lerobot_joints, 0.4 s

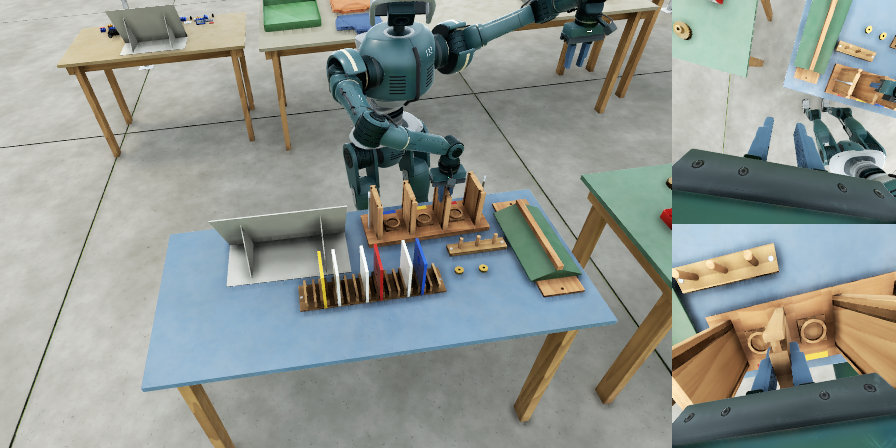R joints 91 16 -116 100 -94 64 103, 397 -29 137, 0 0 -100, -31 -95 0, 18. L joints 133 59 -103 84 -70 116 9, 432 380 529, 0 0 -100, -30 -95 -1, 30. Torso joints 488. Base. Camera 1333 -864 1203, -66 29 -69, 45 89 -5
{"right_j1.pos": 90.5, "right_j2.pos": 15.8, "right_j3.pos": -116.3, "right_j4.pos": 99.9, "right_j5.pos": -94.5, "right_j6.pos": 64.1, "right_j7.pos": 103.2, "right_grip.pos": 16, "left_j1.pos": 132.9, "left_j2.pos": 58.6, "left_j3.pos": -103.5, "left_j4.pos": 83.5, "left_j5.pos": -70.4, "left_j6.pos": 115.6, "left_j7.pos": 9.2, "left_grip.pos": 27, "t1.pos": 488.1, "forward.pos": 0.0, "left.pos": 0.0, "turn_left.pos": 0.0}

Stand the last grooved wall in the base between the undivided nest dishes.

{"right_j1.pos": 90.5, "right_j2.pos": 15.8, "right_j3.pos": -116.3, "right_j4.pos": 99.9, "right_j5.pos": -94.5, "right_j6.pos": 64.1, "right_j7.pos": 103.2, "right_grip.pos": 27, "left_j1.pos": 132.9, "left_j2.pos": 58.6, "left_j3.pos": -103.5, "left_j4.pos": 83.5, "left_j5.pos": -70.4, "left_j6.pos": 115.6, "left_j7.pos": 9.2, "left_grip.pos": 27, "t1.pos": 488.1, "forward.pos": 0.2, "left.pos": -0.1, "turn_left.pos": 0.0}
